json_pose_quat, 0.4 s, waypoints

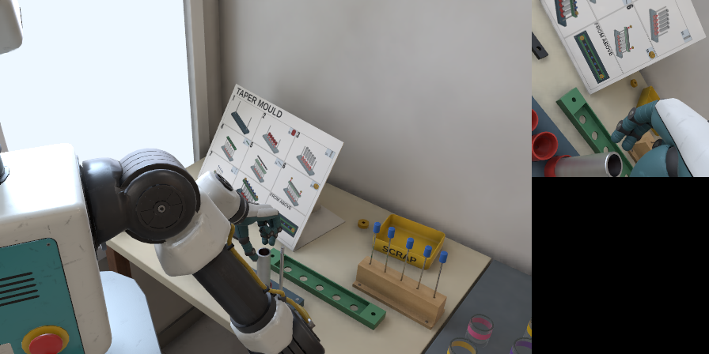R 284 -432 934, -22 -20 -95, 63 -77 2, 42, tips 15 19 124, 24 76 126, 6 75 125, -10 40 66, -21 39 60. Base. Camera -556 -111 1729, 77 -30 -56, -36 -93 1
{"arm": {"position": [0.284, -0.432, 0.934], "rotation": [0.060, 0.932, 0.330, -0.139], "gripper": 0.042, "thumb": [0.015, 0.019, 0.124], "index": [0.024, 0.076, 0.126], "middle": [0.006, 0.075, 0.125], "ring": [-0.010, 0.040, 0.066], "little": [-0.021, 0.039, 0.060]}, "base": [0.000, 0.000, 0.000]}

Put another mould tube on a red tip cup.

{"arm": {"position": [0.378, -0.396, 1.000], "rotation": [0.042, 0.937, 0.332, -0.099], "gripper": 0.046, "thumb": [0.015, 0.017, 0.124], "index": [0.024, 0.078, 0.125], "middle": [0.006, 0.077, 0.125]}}
